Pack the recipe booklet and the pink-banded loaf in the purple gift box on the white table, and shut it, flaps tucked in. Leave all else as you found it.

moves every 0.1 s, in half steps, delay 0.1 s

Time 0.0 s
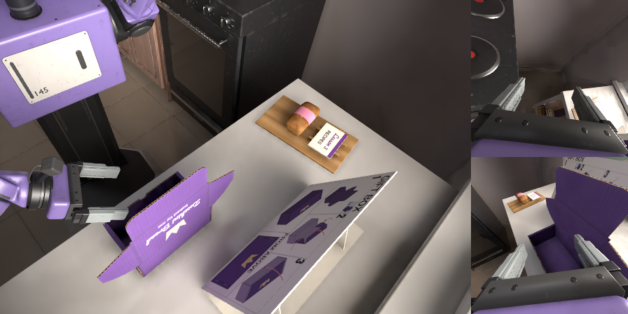C556 R451654328582550527536492407094e322621316 L523640518579559514539469413094e467581432

hold
B502500494
B508500480
R500500498 L502500498 B515499461
L502498491 B521499446
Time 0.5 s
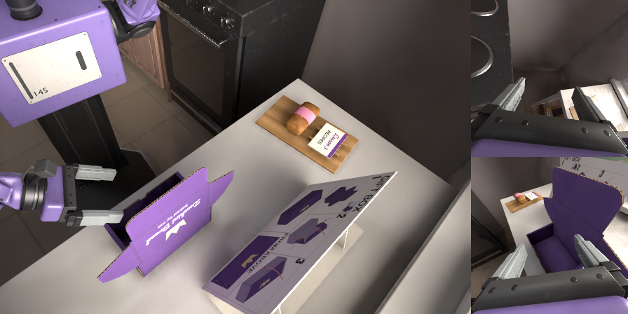C556 R448654324583550524532492406094e321620317 L526641512580559511536468412094e467581429

R498504492 L502498489 B524499438
B524499438
B521499445
B515499459
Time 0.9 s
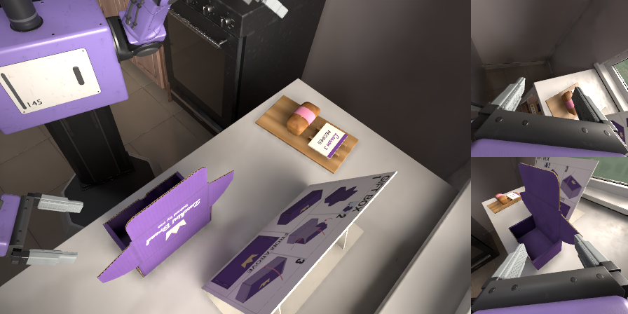C556 R433654304586550510515493401094e306621320 L543640475580560497520469407094e470581405

B508500479
L499500506
R503498505 L500502508
R503498504
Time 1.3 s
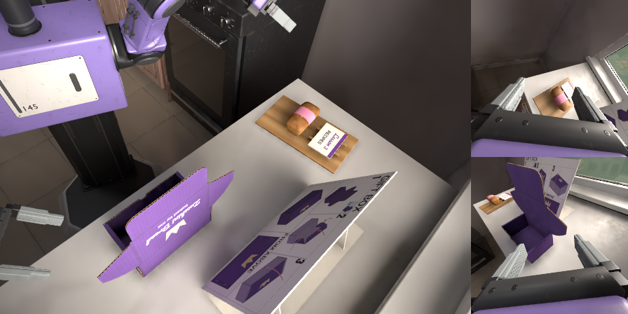C556 R427654299586550505510493401094e300621322 L546640464580560493515469406094e469582395

hold
L500498498
hold
hold
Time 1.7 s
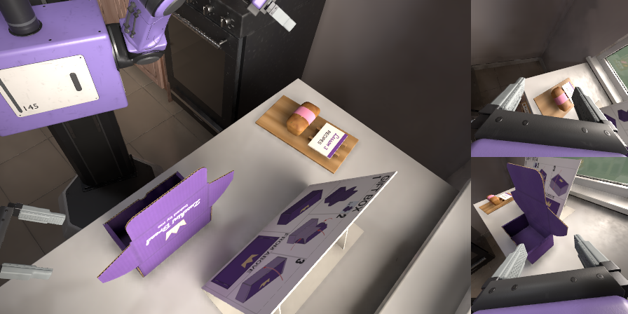C556 R428654299586550505510492401094e300621322 L546640464580560493515469406094e470581396

hold
hold
hold
L516508478495514495500
L533518454485528487500
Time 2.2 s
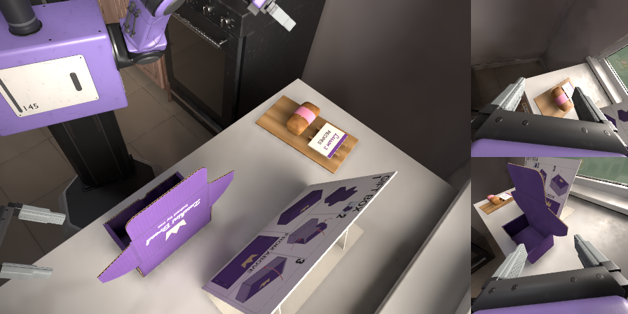C556 R428654299586550505510492401094e300621322 L546640464580560493515469406094e470581396

L555530423467542478500e521466590
L566534404449548470500e558482600
L570532395429542466500e593510593
L567528402417530466500e612538575
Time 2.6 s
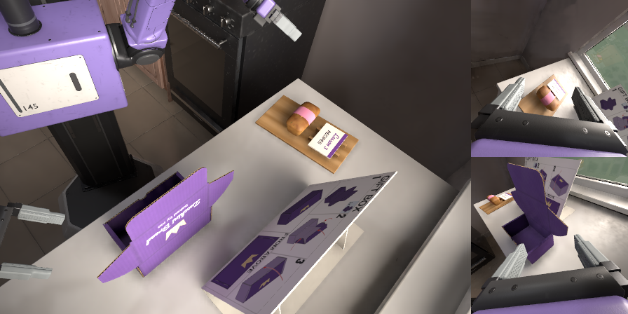C556 R427654299586550505510492401094e300621322 L554645453581548467491454412094e474577408

L562524415410514470500e608552557
L557522429406500473500e595558541
L551518442405484477500e578560522
L547520453406474483500e557548521
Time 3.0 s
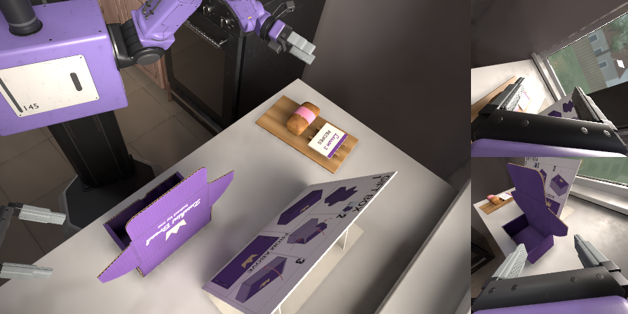C556 R428654299586550505510492401094e300621322 L566649437581508442470420448094e492584418

L545520462410464488500e541538512
L540522467413458494500e528526519
L537524474416450499500e518518508
L532526479417446503500e513512512
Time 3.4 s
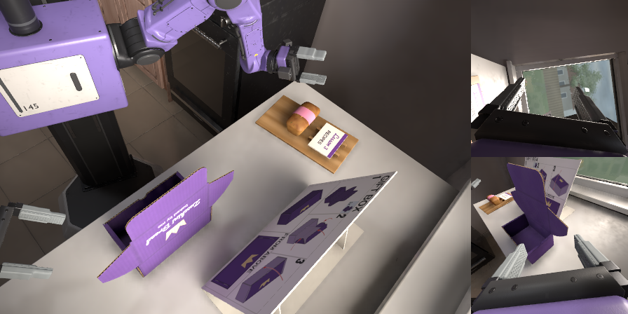C556 R428654299586550505510492401094e300621322 L574653429589473464468406491094e500592421

L529530482420440509500e508508509
L525532484423438514500e505504515
L524536487426436520500e506504521
L520538488429436521500e509506525
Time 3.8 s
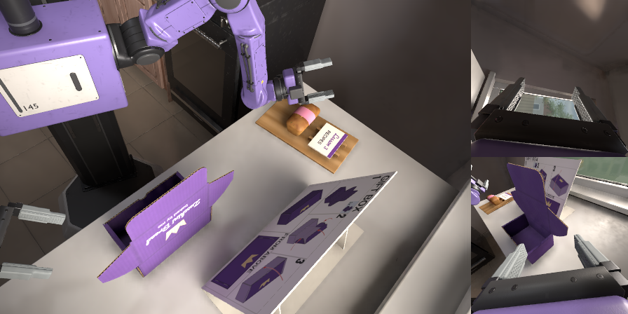C556 R428654299586550505510492401094e300621322 L580657426595470511468409527094e502594423

L516540487430436525500e516514538
L511542485430436529500e522526548
L509542484431438533500e526536556
L507542484432438535500e529546551
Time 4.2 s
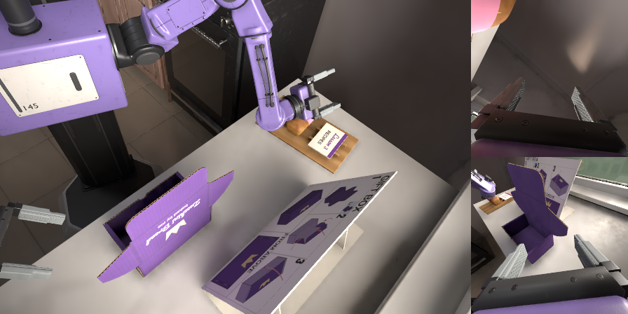C556 R428654299586550505510492401094e300620322 L583664423584497555465421551094e505596429

L504542481432440537500
L502542479432440537500
L501542475431444539500
L501542473431446539500
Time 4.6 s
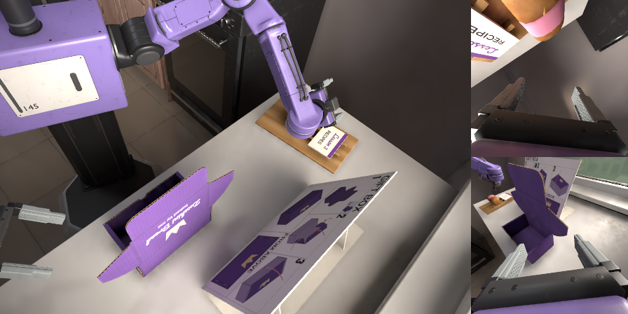C556 R428654299586550505510492401094e300621322 L584672420555540573458438566094e510605436

L500540471429448540500
L500538469426448538500
L499534465424452538500
L500532463422454537500
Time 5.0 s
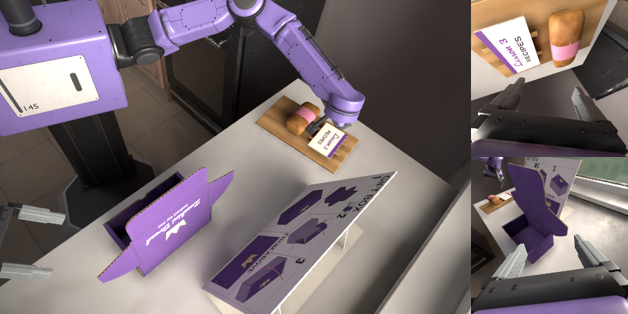C556 R428654299586550505510492401094e300621322 L584679415517579559447457573094e515615438

L502528461421458535500
L502526461419458533500
L504524458418462529500
L506520460421464525500
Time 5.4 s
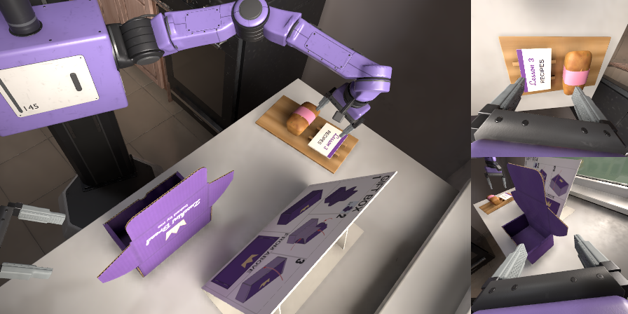C556 R428654299586550505510492401094e300621322 L584684408485598515435479573094e518624439

L508514470436472517500
L506508478455480511500
L501504487477490505500
L501502494490496502500
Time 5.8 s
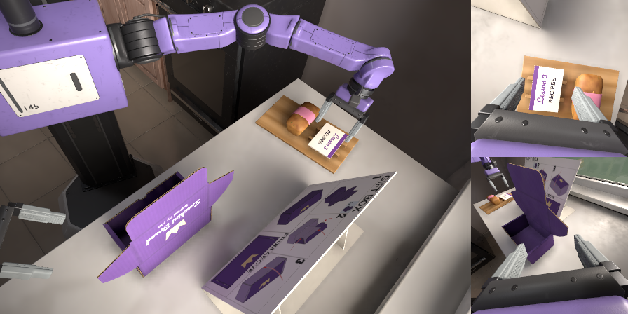C556 R428654299586550505510492401094e300621322 L585687402474592472423498564094e519632442

hold
L500500500
hold
hold
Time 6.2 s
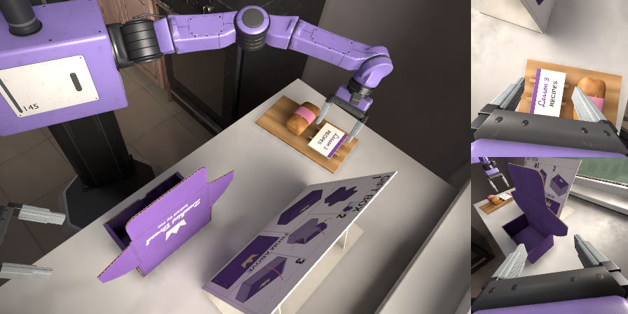C556 R428654299586550505510492401094e300621322 L585687401474591467422500563094e519633442

L491516498
L484534491
L478554484
L479562480
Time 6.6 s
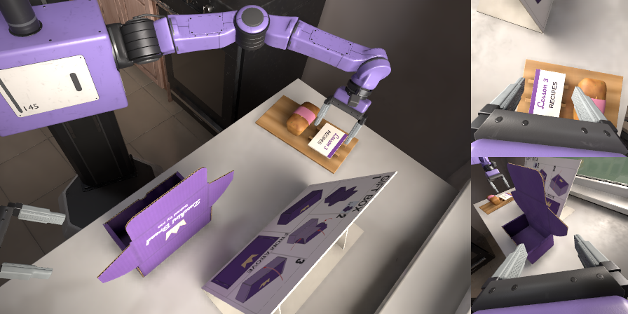C556 R428654299586550505510492401094e300621322 L584689401474591468422500563094e519634444

L482556481
L487544484
L489532488
L492526489
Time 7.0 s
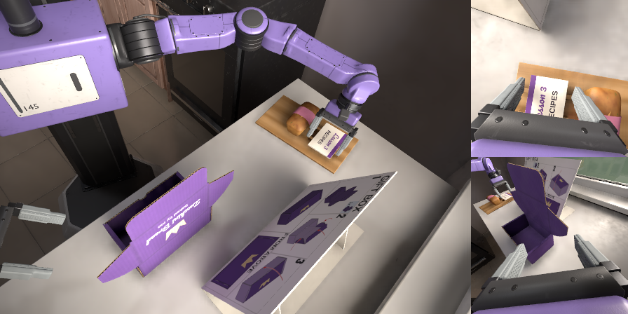C556 R428654299586550505510492401094e300621322 L581699398474591468422500563094e518637447

hold
hold
hold
L500500500
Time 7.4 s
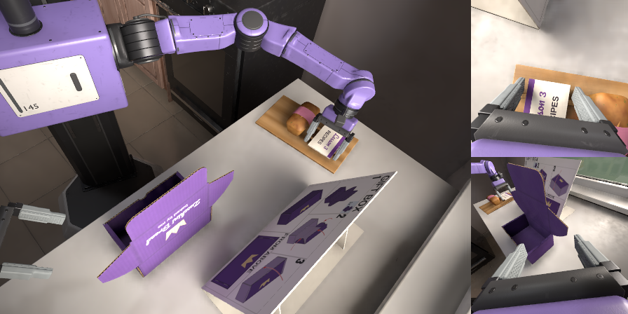C556 R428654299586550505510492401094e300621322 L579703396474591468422500563094e518637447

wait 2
L500500500500500500495
hold
L500500500500500500495
hold
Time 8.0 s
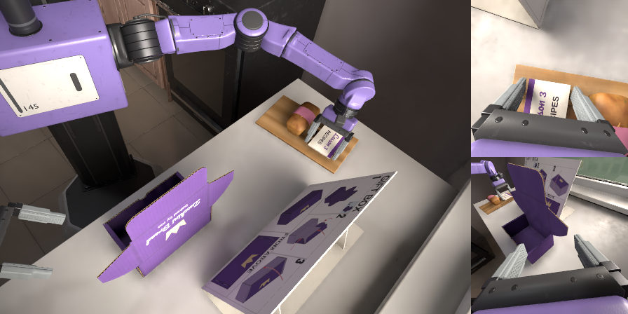C556 R428654299586550505510492401094e300621322 L580703396474591468422500563083e518637447

L500500500500500500495
hold
L500500500500500500495
hold
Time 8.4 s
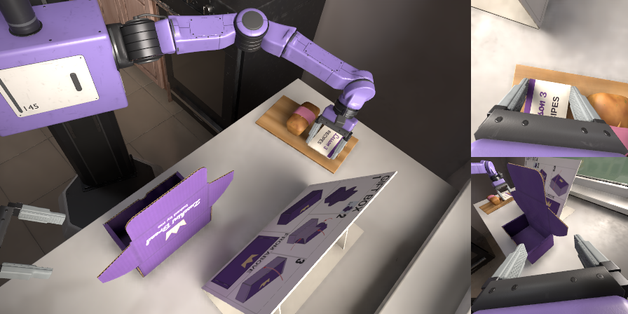C556 R428654299586550505510492401094e300621322 L580703396474591468422500563079e518637447

L500494500
L500474500
L498448500
L496418499
L485402495
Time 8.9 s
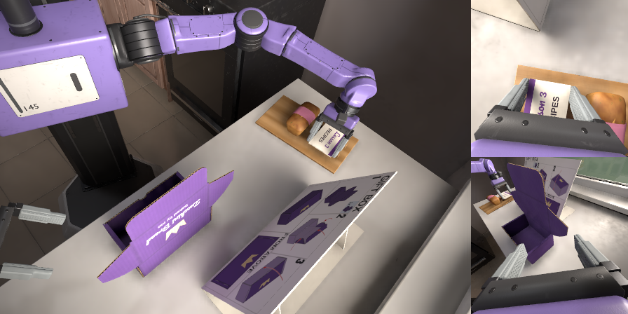C556 R428654299586550505510492401094e300621322 L580699396474591468422500563079e518637448

L458408486500502502500
L426424477500504502500e484558552
L397452466e477584554
L382474463500504500500
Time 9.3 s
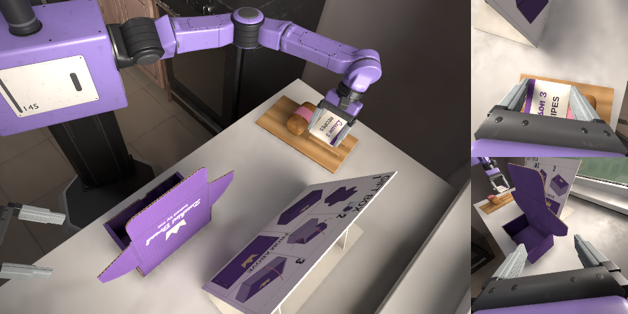C556 R428654299586550505510492401094e300621322 L574684394473591467423500564079e516642454

L373488459500504500500
L369494458
L367496459500506502500
L367496459e480534521
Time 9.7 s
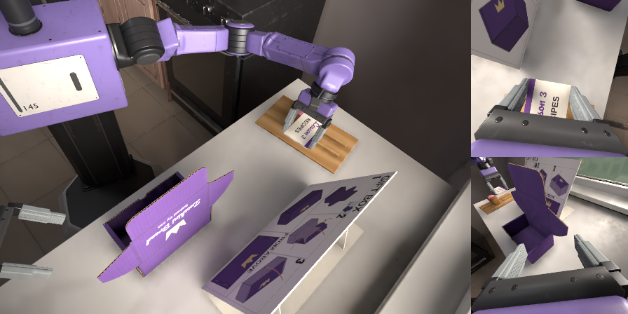C556 R428654299586550505510492401094e300621322 L553680387474591468424501565079e511656462

L366496457500506502500
L366496457500506502500
L367498452
L371498449498506502500e501506494
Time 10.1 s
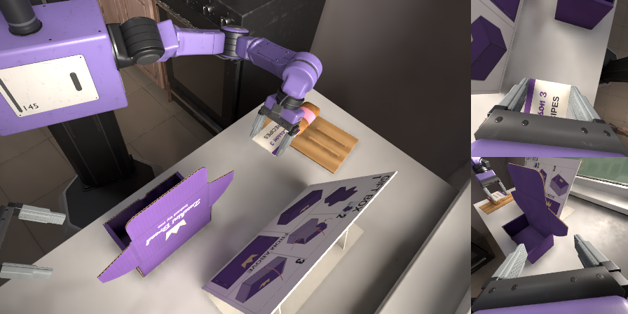C556 R428654299586550505510492401094e300621322 L530679380473591469426501567079e508662465

L375498440e512484487
L379498431498506502500e525452483
L386500422e536420466
L392500414500506502500e542396454
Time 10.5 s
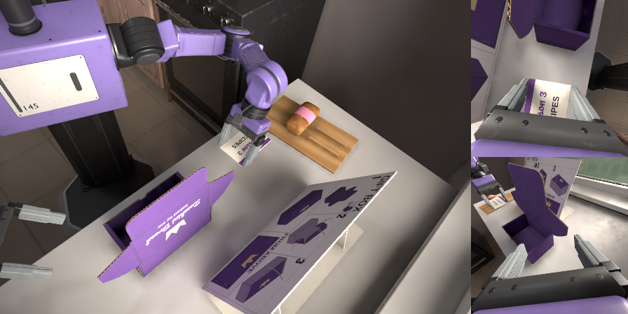C556 R428654299586550505510492401094e300621322 L508679370472591470428501569079e510659463

L395502408
L398500405498504502500e532362418
L400500404e516358403
L400500403e503374387
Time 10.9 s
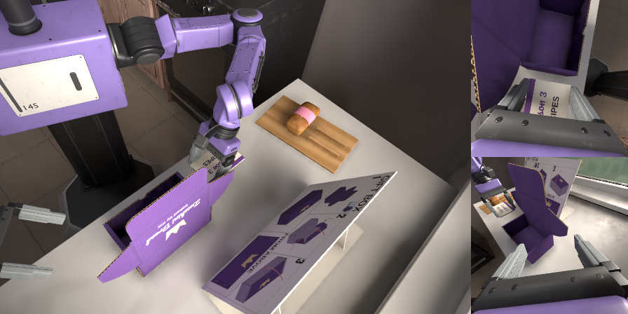C556 R428654299586550505510492401094e300620322 L490679354472592472430500571079e517637452

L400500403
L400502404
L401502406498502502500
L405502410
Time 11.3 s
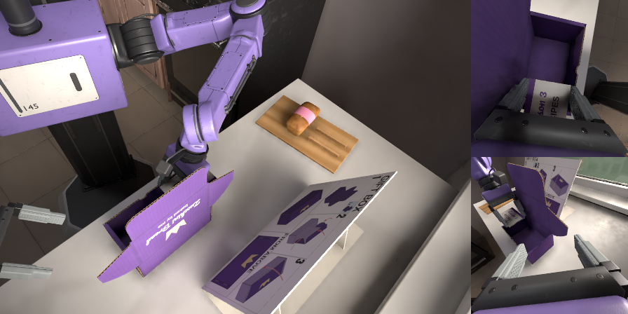C556 R428654299586550505510492401094e300621322 L473679337471591472430500571079e516617431

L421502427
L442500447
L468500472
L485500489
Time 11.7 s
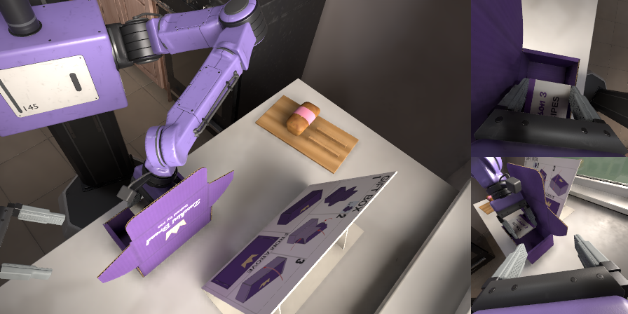C556 R427654299586550505510492401094e300621322 L458679324471591472431500572079e510610413

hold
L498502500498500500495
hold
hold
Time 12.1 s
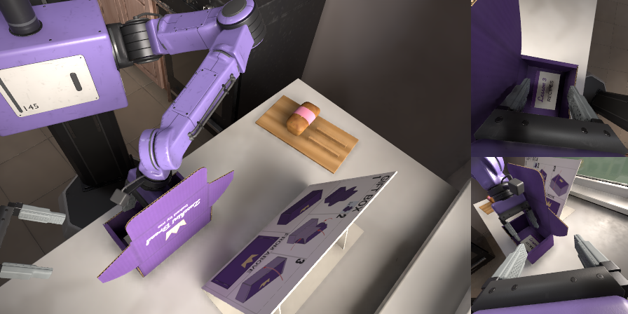C556 R428654299586550505510492401094e300621322 L457679322470591471431500572073e510609411

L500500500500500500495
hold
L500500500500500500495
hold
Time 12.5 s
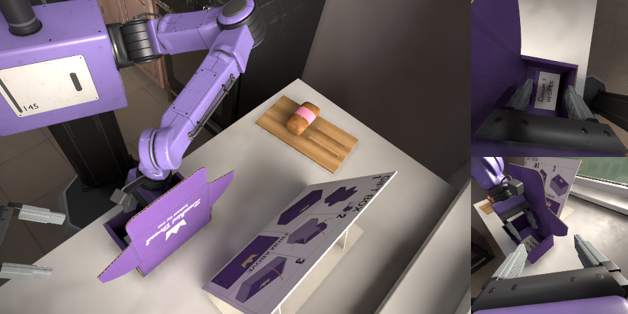C556 R428654299586550505510492401094e300621322 L456679322470591471431500572064e510609411

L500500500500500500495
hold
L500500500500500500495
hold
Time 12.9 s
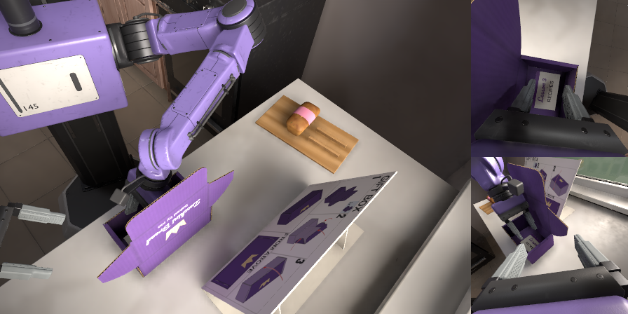C556 R428654299586550505510492401094e300621322 L456679322470591471431500572055e510610411

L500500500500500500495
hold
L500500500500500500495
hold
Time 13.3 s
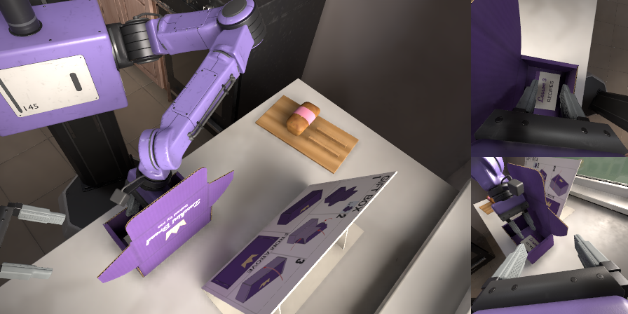C556 R428654299586550505510492401094e300621322 L456679322470591471431500572045e510610411

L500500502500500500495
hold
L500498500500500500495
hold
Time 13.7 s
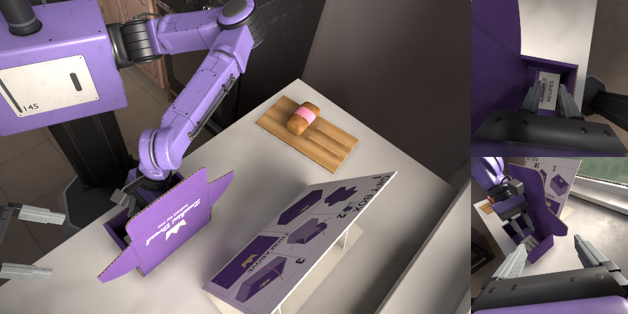C556 R428654299586550505510492401094e300621322 L456679322470591471431500572035e510610411

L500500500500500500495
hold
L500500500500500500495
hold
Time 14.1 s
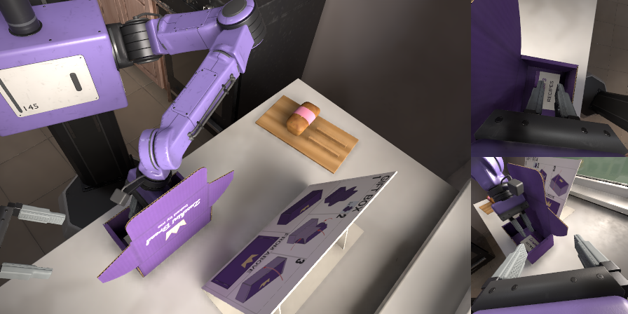C556 R428654299586550505510492401094e300621322 L456679322470591471431500572025e510610411

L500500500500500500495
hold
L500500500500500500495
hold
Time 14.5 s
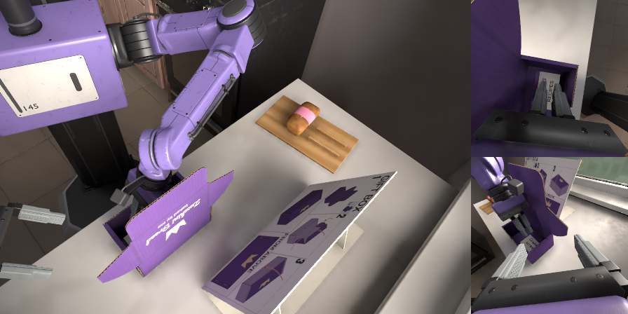C556 R428654299586550505510492401094e300621322 L456679322470591471431500572015e510610411

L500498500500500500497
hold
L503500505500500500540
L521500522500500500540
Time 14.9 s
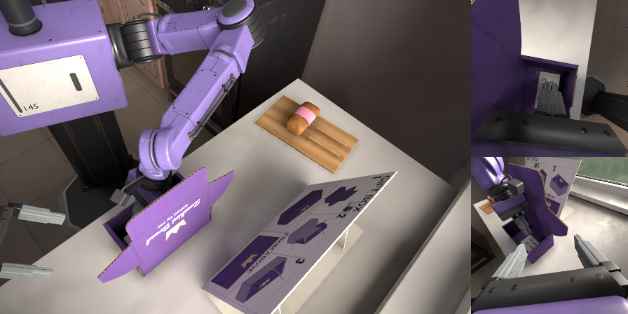C556 R428654299586550505510492401094e300621322 L456679322470591471431500572003e510610411

L544500542500498500540
L569498565500498500540
L585498582500498500530
L593498593500498500500
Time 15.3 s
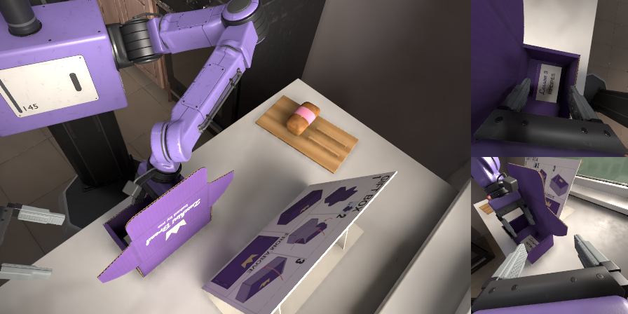C556 R427654299586550505510492401094e300621322 L463679328470591470430500571083e513612420

L596498596500498500500
L596500596502496500500
L596500596
L593500595
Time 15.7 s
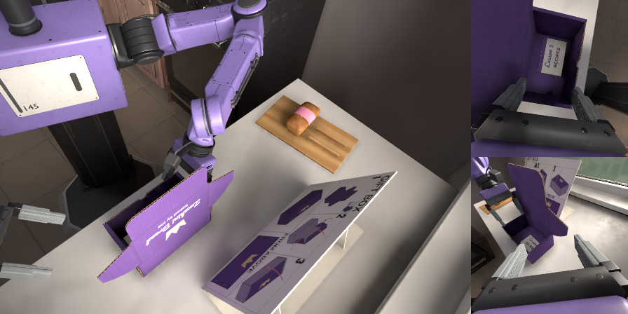C556 R428654299586550505510492401094e300621322 L480679345470590469429501570089e518626443

L593500595502498500500e472640590
L595500594
L598502598504496499500
L600502596504496499500
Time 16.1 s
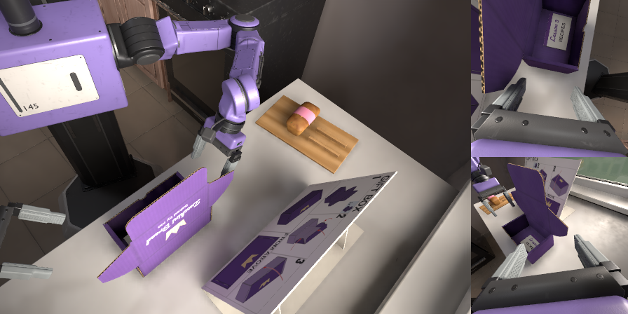C556 R428654299586550505510492401094e300621322 L496678361470590468428501569089e514650460

L600502596
L601504593
L601504593504498499500
L603504593502496500500
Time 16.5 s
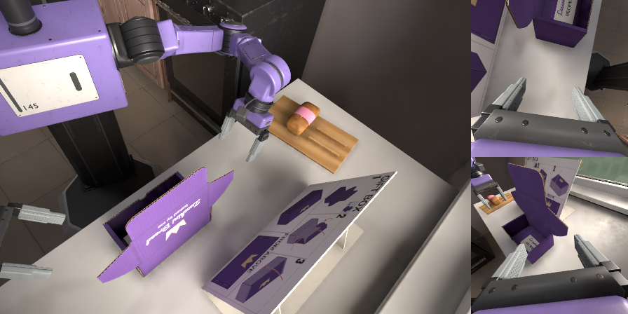C556 R428654299586550505510492401094e300621322 L514679378471590468427501568089e506661469

L603504593
L603506591502496498500
L603506591
L605506590
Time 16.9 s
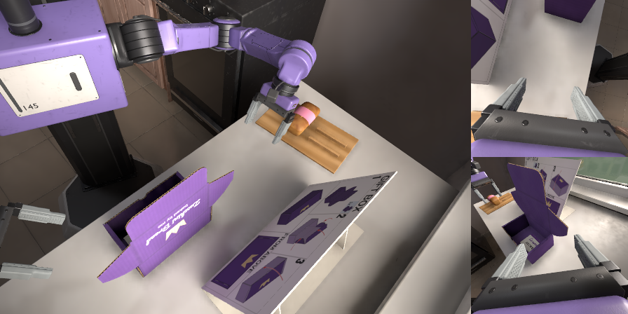C556 R428654299586550505510492401094e300621322 L532680394471590467425500567089e502660475

L605506590502498500500
L604506588502496500500
L602506589
L602506587
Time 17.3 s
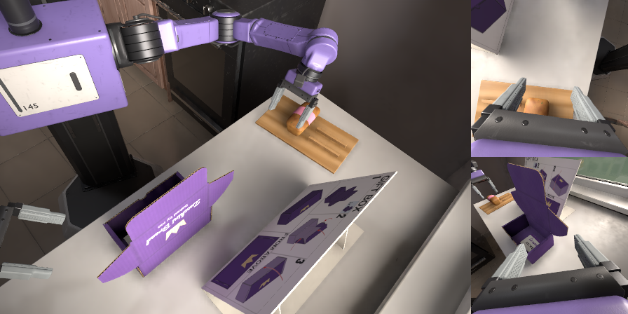C556 R428654299586550505510492401094e300620322 L550681409472590467424500565089e502655477

L595504580502498498500
L575504564
L550502543502498498500
L527500523
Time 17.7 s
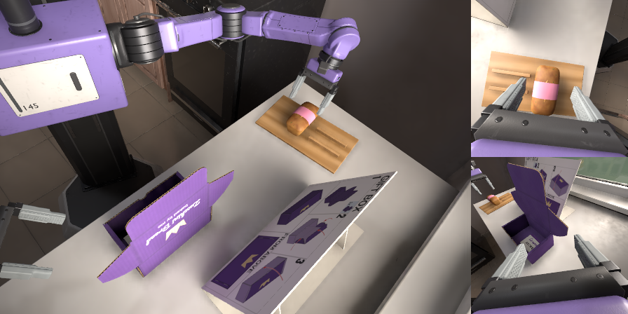C556 R428654299586550505510492401094e300620322 L567682423472590467423500564089e506649474

hold
hold
hold
L492522493500498500495
